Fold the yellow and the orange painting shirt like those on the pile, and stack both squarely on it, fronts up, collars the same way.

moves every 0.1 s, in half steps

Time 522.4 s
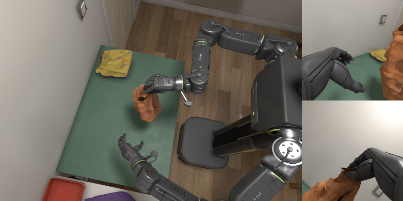C570 R505666315433574499426433499000t513531605i518544606m501542607r489539603l477540592e575661388 L492702274517572568594508468070t513502605i517420605m503420605r489419602l477419589e574674205

L521496535535488485500e507516499
L520496533533488486500
L519496529530488489500
L517496528526490490500
L515498522522492491500
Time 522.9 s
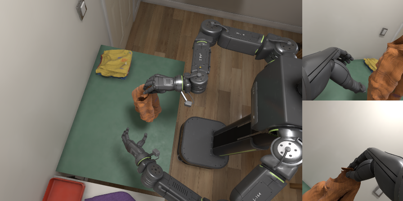C570 R505666315433574499426433499000t513531605i518544606m501542607r489539603l477540592e575661388 L496701281516553583597505478070t513502605i517420605m503420605r489419602l477419589e577677204

L511498517516496494500
L509498513511496498500
hold
L504498504503500500500
hold
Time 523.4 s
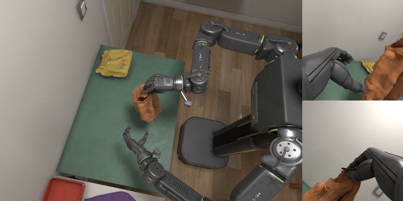C570 R505666315433574499426433499000t513531605i518544606m501542607r489539603l477540592e575661388 L497701283516547587598504480070t513502605i517420605m503420605r489419602l477419589e578679204

hold
hold
L505498509500498500500t500498500i500503500m500503500r500502500l500503501
L508498517500496500500t500495500i500505500m500506500r500504500l500504502
L511500530500494500500r500504500l500505502
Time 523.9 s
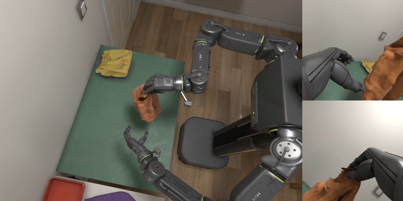C570 R505666315433574499426433499000t513531605i518544606m501542607r489539603l477540592e575661388 L497701285515547587598504481063t513499605i517423605m503424605r489421602l477423591e578679204

L511502542500492500500t500496500i500505500m500505500r500504500
L513504550500490500500t500496500r500504500
L513504556500490500500t500495500i500503500r500504500
L515504554500492500500t500499500i500501500r500501500
L515504552500494500500t500495500i500503500m500502500r500501500
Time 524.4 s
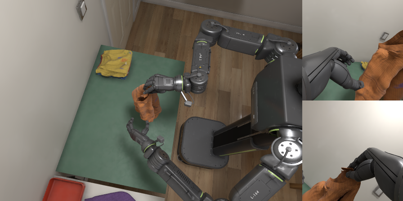C570 R505666315433574499426433499000t513531605i518544606m501542607r489539603l477540592e575661388 L499702295510547588599504487054t513494605i517427605m503427605r489426602l477425592e576677205

L514506544t500501500i501500500m500500501
L512506540t500501500i500499500e479488516
L510506537t500502500i500499500m500499500
L511506536
L511508533
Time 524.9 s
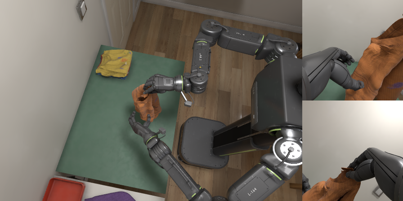C570 R505666315433574499426433499000t513531605i518544606m501542607r489539603l477540592e575661388 L500704303509547588599504488054t513494605i518427605m503427605r489426602l477425592e572675208

L511506530
L509506524
L508502517
hold
L505500506
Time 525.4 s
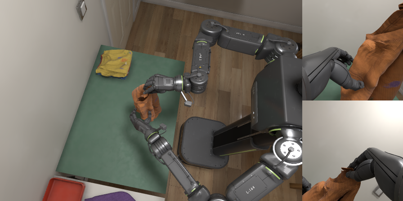C570 R505666315433574499426433499000t513531605i518544606m501542607r489539603l477540592e575661388 L501705306509547588599504488054t513494605i518427605m503427605r489426602l477425592e570676210

hold
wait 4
Lt500498500i500503500m500503500r500503500l500502500
Lt500496500i500505500m500505500r500505500l500504500
Lt500496500i500505500m500505500l500504500
Lt500496500i500505500m500505500r500505500l500504500
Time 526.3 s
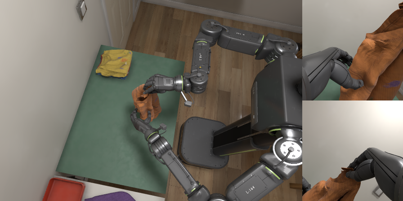C570 R505666315433574499426433499000t513531605i518544606m501542607r489539603l477540592e575661388 L501706306509547588599504488046t513491605i518432605m503432605r489431602l477429592e570676210

Lt500496500i500505500m500505500r500505500l500504500
Lt500496500i500505500m500505500r500505500l500504500
Lt500496500i500505500m500505500r500505500l500504500
Lt500496500i500505500m500505500r500505500l500504500
Lt500496500i500505500m500505500r500506500l500504500
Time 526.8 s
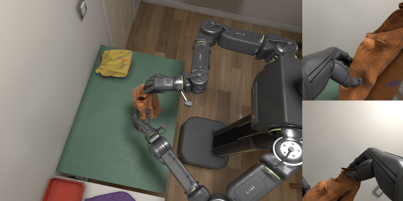C570 R505666315433574499426433499000t513531605i518544606m501542607r489539603l477540592e575661388 L501706306509547588599504488033t513485605i518440605m503439605r489439602l477436592e570676210

Lt500495500i500505500m500505500r500506500l500504500
Lt500495500i500505500m500505500r500506500l500504500
Lt500495500i500505500m500505500r500506500l500504500
Lt500495500i500505500m500505500r500506500l500504500
Lt500495500i500505500m500505500r500506500l500505500
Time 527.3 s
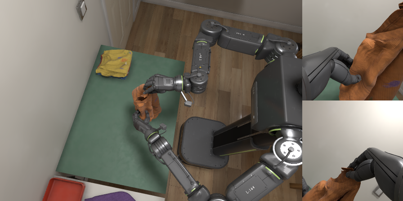C570 R505666315433574499426433499000t513531605i518544606m501542607r489539603l477540592e575661388 L501706306509547588599504488018t513478605i518447605m504447605r489448603l477442592e570676210

Lt500495500i500506500m500505500r500506500l500505500
Lt500495500i500506500m500505500r500506500l500505500
Lt500494500i500506500m500505500r500506500l500505500
Lt500494500i500506500m500505500r500506500l500505500
Lt500494500i500506499m500505500r500506499l500505500
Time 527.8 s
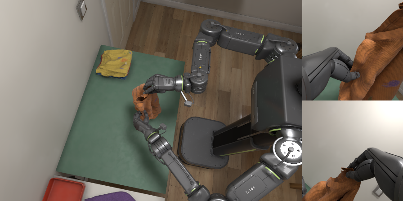C570 R505666315433574499426433499000t513531605i518544606m501542607r489539603l477540592e575661388 L501706306509547588599504488003t513470605i518456606m504454605r489457603l477450592e570676210

Lt500494500i500507499m500505500r500506499l500505500
Lt499494499m500505499l500505500
Lt499492499m500506499l500505500
Lt500491498m500502499l500507500
Lt501483494i499508497m500505498
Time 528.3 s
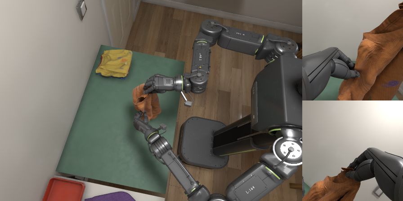C570 R505666315433574499426433499000t513531605i518544606m501542607r489539603l477540592e575661388 L501706306509547588599504488000t513470606i518458605m503457607r489462602l476458592e570676210

Lt502474489i498513494m501508496
Lt503471487i498515493m501509495
hold
Lt502473488
hold
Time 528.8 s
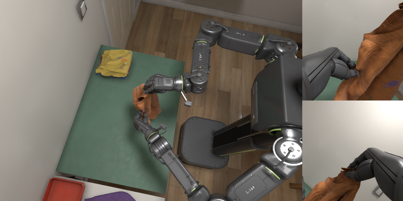C570 R505666315433574499426433499000t513531605i518544606m501542607r489539603l477540592e575661388 L501706306509547588599504488000t513467605i517457606m503460605r489462602l477460592e570676210

hold
hold
R504500504 L503494497497498503500
R504500507 L502490490493498504500
R504502510500502497500 L498484477488496505500
R505502512 L497478467484494506500
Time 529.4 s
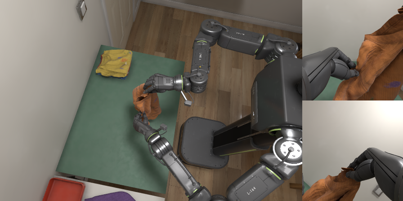C570 R505666316434575499425434499000t513531605i518544606m501542607r489539603l477540592e576661389 L501704304506550586599505490000t513467605i517457606m503460605r489462602l477460592e571675209

R505504514500502494500 L496472457480492510500
R505506517500502494500 L496468452477492513500
R505506520499504493500 L495464447474492516500
R505504520499504493500 L494464449471492516500
R505504520 L495462453472492517500
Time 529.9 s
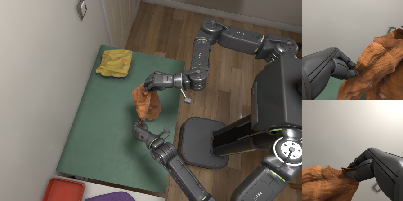C570 R505668320437578500422437501000t513531605i518544606m501542607r489539603l477540592e576661390 L499698293496565576599514494000t513467605i517457606m503460605r489462602l477460592e575671203

R505502517500502494500 L495464459472492517500
R504502516500502494500 L499462466472492517500
R504500516 L498460472472494517500
R504502516500504497500 L498458474469496520500
R505500517500504497500 L500456476468496521500
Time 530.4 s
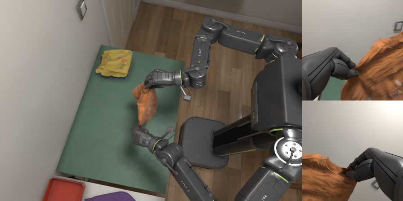C570 R505669322440580501420440502000t513530605i518544606m502541607r489539603l477540592e577661392 L497690285483578560596526494000t513467605i517457606m503460605r489462602l477460592e577667200

R504500516500504494500 L501452477466496525500
R504500516 L502450479465498527500
R504500516500502494500 L501450480465498527500e499476496
R504500516 L501452480465500527500m501506497e500474494
R504500516500502497500 L501454480468500527500
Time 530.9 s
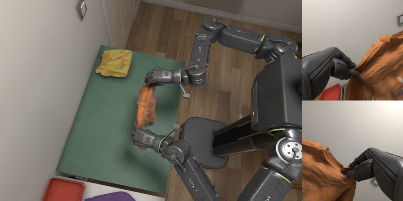C570 R506669325442582502418442504000t515530605i518544606m502539606r489539603l477540592e578661393 L496681280466585539590542487000t513467605i517457606m503460605r489462602l477460592e577662199

R504498516500502497500 L502458482469502526500
R502498514m502494496e504492510 L502464485475502523500
R504498513500502497500 L500468489478502520500
R502500511 L500476492484502515500
R504500510 L502484493488502511500
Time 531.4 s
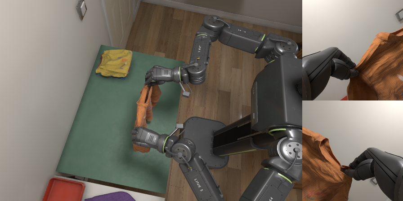C570 R506669327444583503418444505000t520533605i518545606m504536604r489539603l477540592e578660394 L496674277454585526583552478000t513467605i518457606m504460605r489462602l477460592e578659198

hold
hold
L501498499499500501500
L501498499
hold
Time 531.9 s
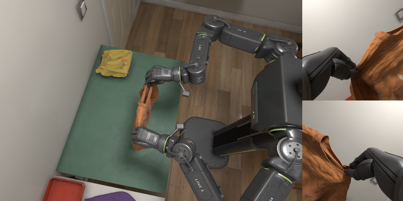C570 R506670327444583503417444505000t520533605i518545606m504535603r489539603l477540592e578660395 L496673276452584524582553477000t513467605i518456606m504460605r489462602l477460592e578659198

hold
hold
hold
hold
hold
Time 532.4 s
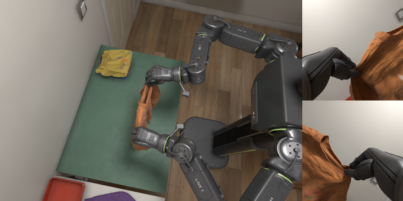C570 R506670327444583503417444505000t520533605i518545606m504535603r489539603l477540592e578660395 L496673276452584524581553477000t513467605i518456606m504460605r489462602l477460592e578659198

hold
hold
hold
hold
hold
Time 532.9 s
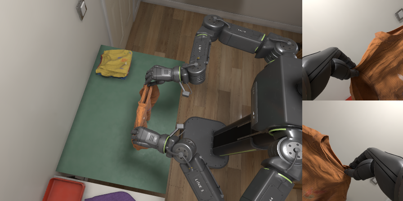C570 R506670327444583503417444505000t520533605i518545606m504535603r489539603l477540592e578660395 L496673276452584524581553477000t513467605i518456606m504460605r489462602l477460592e578659198

hold
hold
hold
hold
hold
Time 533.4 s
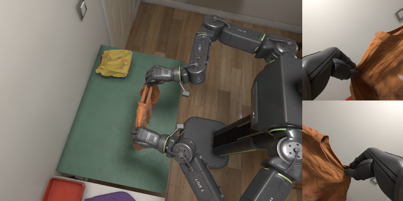C570 R506670327444583503417444505000t520533605i518545606m504535603r489539603l477540592e578660395 L496673276452584524581553477000t513467605i518456606m504460605r489462602l477460592e578659198

hold
hold
hold
hold
hold
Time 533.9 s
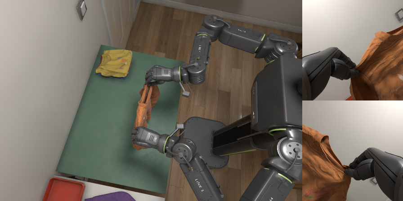C570 R506670327444583503417444505000t520533605i518545606m504535603r489539603l477540592e578660395 L496673276452584524581553477000t513467605i518456606m504460605r489462602l477460592e578659198

hold
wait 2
R503504503497500497500e501494504 L501498499
R503510503493500495500e501490504 L503496500499498501500
R501522501486502494500e503494506 L501492501496498504500
R501532501480502493500e505506509 L503488503494498505500
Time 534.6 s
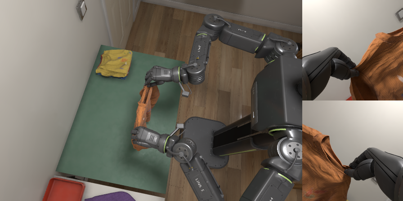C570 R505671327445584500416446507000t520533605i518545606m504535603r489539603l477540592e578659395 L496673276451584523581554477000t513467605i518457606m504460605r489462602l477460592e578659198

R501544499475502490500 L504486504491498505500
R500552497469502487500 L504484507491498505500
R500558494465502486500 L505482509491498508500
R499562493462500486500 L505482509490498509500
R498564491460500486500 L505480509490498509500
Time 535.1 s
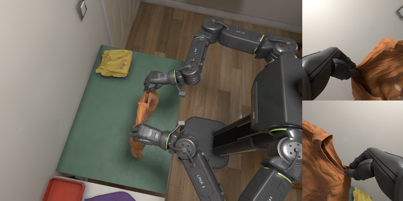C570 R505682325453586482412456519000t520533605i518545606m504535603r489539603l477540592e580667396 L496670277447583517579556474000t513467605i517457606m504460605r489462602l477460592e576658199

R499562490458500487500 L505480509488498508500
R498556489461498487500 L505480509490498507500
R499550487464498490500 L505480509491498508500
R498544483465496491500 L505482509491498508500
R498540480465496491500 L504482507491498508500
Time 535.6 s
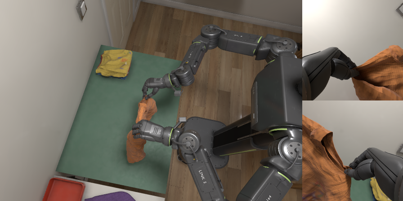C570 R504693321460582458409470528000t520533605i518545606m504535603r489539603l477540592e583677396 L496666279442581510576559471000t513467605i517457606m504460605r489462602l477460592e574657201

R495536474465496491500 L504482507491498508500
R494534467465496491500 L504482507491498508500
R493536460464494493500 L504480507490500507500
R493536454464492493500 L504480507490500507500
R494534452462492494500 L505482509493500507500
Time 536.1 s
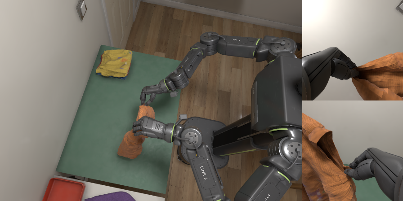C570 R502700312467570437406484531000t520533605i518545606m504534603r489539603l477540592e585685392 L496662279437578504573560468000t513467605i517457606m504460605r489462602l477460592e572657202

R491532451463492496500 L505482509493498507500
R492528453466494496500 L505482509493498507500
R493526454470494497500 L505482509491498505500
R495524459473494497500 L504486507491500505500
R494520464477494499500 L505488506494500505500
